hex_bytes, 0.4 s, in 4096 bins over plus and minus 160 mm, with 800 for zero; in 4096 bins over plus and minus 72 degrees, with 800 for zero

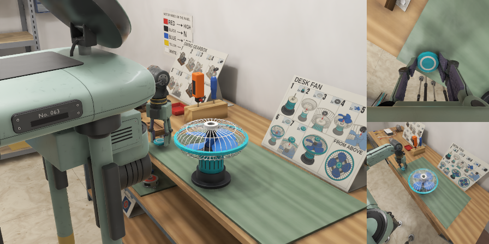R -104 659 1475, 0 100 0, 92 1 -40, 49. Base. Camera 704, -1 37 93, 100 2 0

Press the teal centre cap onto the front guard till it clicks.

7149704477FA802800AEE800800800
